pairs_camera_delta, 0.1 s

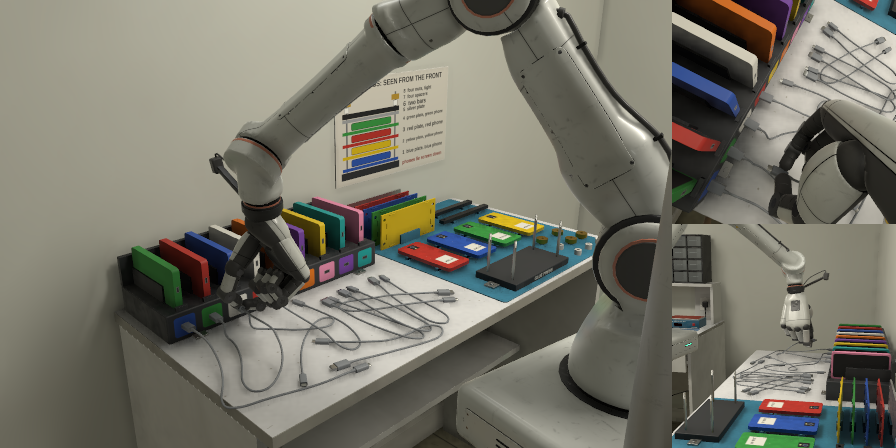R -165 148 1086, -48 87 11, 66 28 69, 0, tips 24 52 155, 26 79 157, 9 64 90, -14 61 80, -31 59 72. Base. Camera 572, -2 -94 -34

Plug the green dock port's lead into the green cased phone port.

position x=-8 y=-8 z=-13 rotation rx=-5.1 ry=-2.3 rz=+6.6 thumb thumb_x=+5 thumb_y=+28 thumb_z=-16 index index_x=+6 index_y=-27 index_z=-19 middle middle_x=+0 middle_y=+0 middle_z=+0 ring ring_x=+0 ring_y=+0 ring_z=+0 little little_x=+1 little_y=+0 little_z=+1 | base forward=+0 left=+0 turn_left=+0.0
